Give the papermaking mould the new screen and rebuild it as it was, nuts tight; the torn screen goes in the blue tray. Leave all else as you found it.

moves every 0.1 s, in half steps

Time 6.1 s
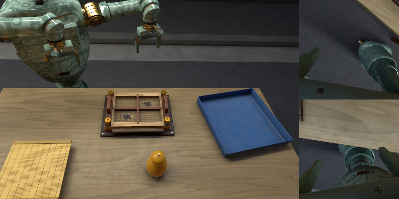C549 R411658430499600500410499457110e345594402 L507657473500600500410501457110e504625541

hold
B501502499
B502508495
L500500500 B504516490
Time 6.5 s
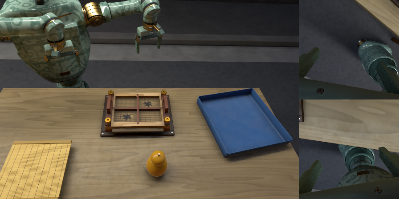C549 R412658430499600500409499458110e346594402 L509656472501600500409501458110e506625540

R504500502 L504502502 B506524486
B509532482
B511538477
B513544474
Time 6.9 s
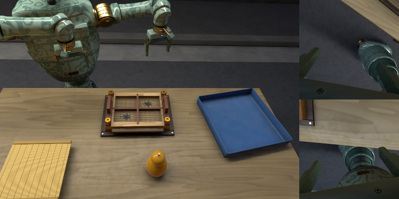C549 R423658430499600500407499463110e353594406 L522657466500600500407501463110e521625535

B514549471
B515553468
B516555467
B517557466
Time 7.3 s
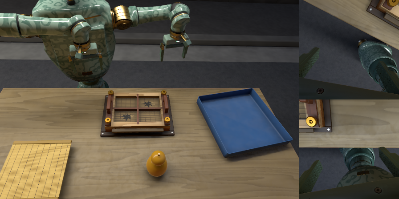C549 R437658429499600500404499471110e368594411 L539657456500600500404501471110e547625523

B517558465
B517558465
B517557466
B516554468
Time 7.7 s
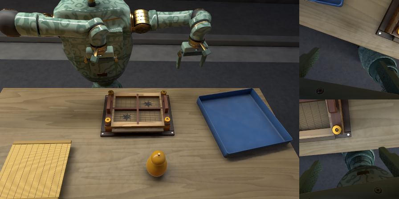C549 R457658425499600500401499483110e384594415 L562657440500600500401500483110e574625508

B515550470
B513546473
B511540476
B509533480
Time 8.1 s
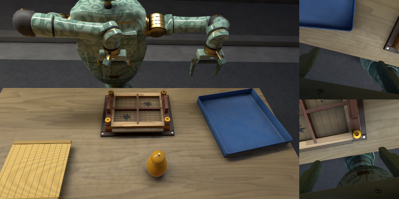C549 R470658421499600500400499491110e397594417 L576657427500600500400500491110e594625493

B507527484
B505520489
B503511493
hold
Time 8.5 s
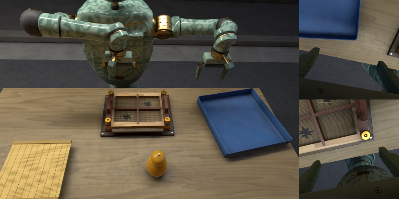C549 R475658419499600500400499494110e403594418 L581657422500600500400500494110e603625487

hold
hold
hold
hold
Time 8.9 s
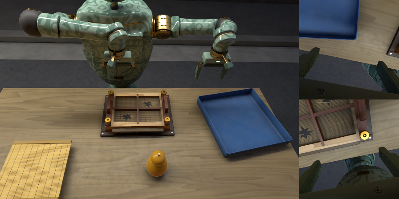C549 R475658420499600500400499494110e403594418 L580657423500600500400500494110e603625487

hold
hold
R497500501500500500460 L493500495500514500460
R498502499500502500460 L486504487500532500460
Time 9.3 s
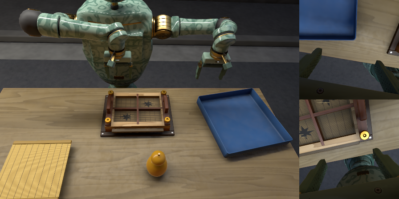C549 R475658420499600500400499494089e403594418 L580657422500600500400500498101e603625486

R496504498500504500460 L473508476500558500460e498486475
R494506500500504500465 L462510467500582500464e495484465
R490508498500504500500 L455514462498600499500
R491510496500506500500 L453514456497610501500
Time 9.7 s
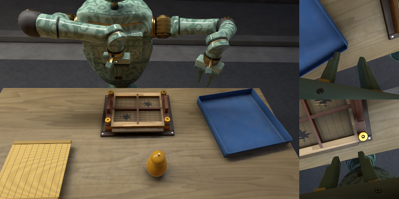C549 R473660419499600500400499497035e402594417 L572659415501600500415501553035e601621479

R488512497500508500500 L450514455499614502500
R486514496500510500500 L450514455498616499500
R484516496501510498500 L450514455498614499500
R483518495501512498500 L450514455497614501500
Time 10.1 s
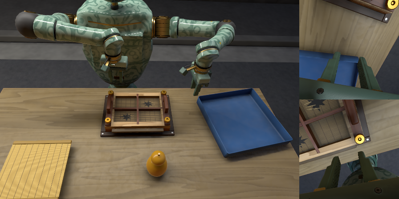C549 R470663418500600501400500505035e399595417 L560663404501600500496500600035e598619466

R481520494500514500500 L450514453499614502500e478498445
R483520495500514500500 L450514455499616502500
R482520492498512499500 L451514456497616501500
R483518495498512499500 L451516456498614499500
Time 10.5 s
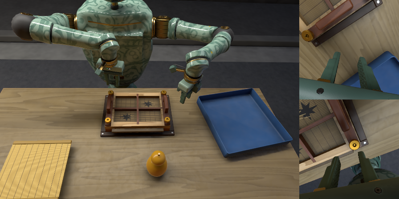C549 R466668416500600500401500515035e395597416 L549667394500600501575500566035e592620453

R484516496500510500500 L451514456498612499500
R484514496500510500500 L450514455497614501500
R489512495500508500500 L452514454497614501500
R490510498500506500500 L451514456497614501500
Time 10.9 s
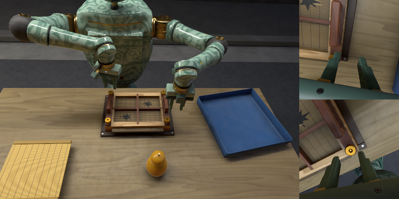C549 R463671415500600500402500522035e393598416 L539670384500600501599500486035e584626441

R492508499500506500500 L454512459497606501500e459526454
R492506499500506500500 L461510464498592499500
R496504500 L472508475498568499500
R498502499 L483506484497544501500
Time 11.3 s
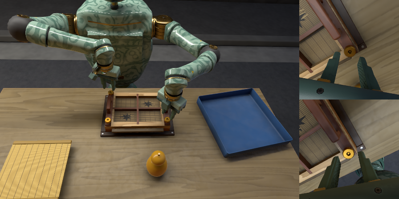C549 R462673415500600500403500525035e391599416 L531673377500600501573500432035e575631432

R500500500 L494500493497520501500
R499500502 L498498499
hold
hold
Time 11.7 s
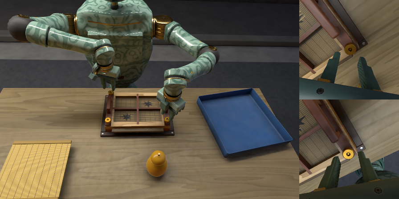C549 R462673415500600500403500525035e391599416 L530673376500600500569500428035e574632431

hold
hold
hold
R501498503 L501498503
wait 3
R499502502500514500500 L501502503500512500500
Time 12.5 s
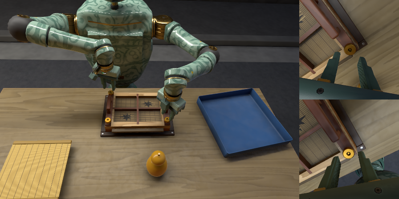C549 R462673415500600500403500525035e392599416 L531672376500600500569500428035e575632431

R501508503500528500500 L503508503500526500500
R503516503500542500500 L505516504500538500500
R504522506500552500500 L505524504500544500500
R502526505500544500500 L503528503500538500500
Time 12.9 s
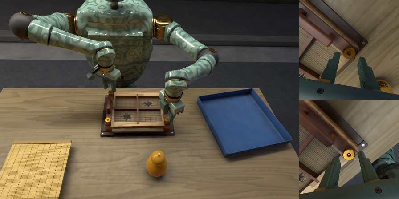C549 R462675415500600500412500548035e394596417 L531675377500600500552500415035e575636432

R501528503500528500500 L501530503500524500500
R499526502500512500500 L501524503498510499500
R499522502 L499520502
R500514500 L499514502500500500500
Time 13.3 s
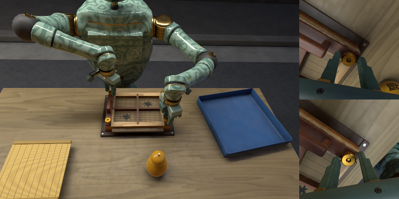C549 R463682416500600500422500563035e396598416 L532682377500600500538500408035e575641433

R500510500 L499512502
R499508502 L500506500
R499506502 L500504500
hold
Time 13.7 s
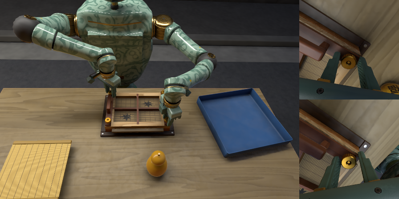C549 R463683416500600500422500563035e396599415 L532683377500600500538500408035e575642433

hold
L499502502
L499504502
L499506502
L499508502
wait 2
R500500500 L499506502
R500496500500498500500e494506498 L499502502
L499498502
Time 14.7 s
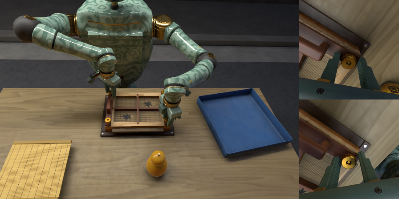C549 R463683416500600500422500563035e396599415 L532684377500600500538500408035e575642433

R500494500500498500500 L497494501
hold
L499496502
hold
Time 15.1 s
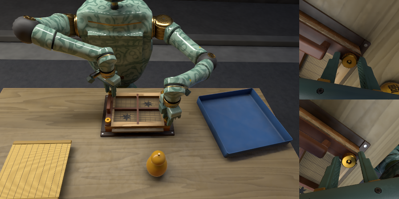C549 R463683416500600500421500562035e396599415 L531683377500600500538500408035e575642433

R499500502500500500477 L499498502500500500477
hold
hold
hold
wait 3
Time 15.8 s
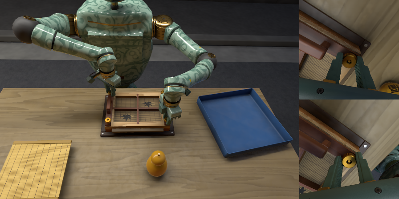C549 R463683416500600500421500562026e396599415 L531683377500600500538500408025e575642433

R499500502500474500500 L500498500500476500500
R500500500498446499500 L500498500500446500500
R500500500498416499500 L500498500500416500500
R500500500498394499500 L502498501500394500500
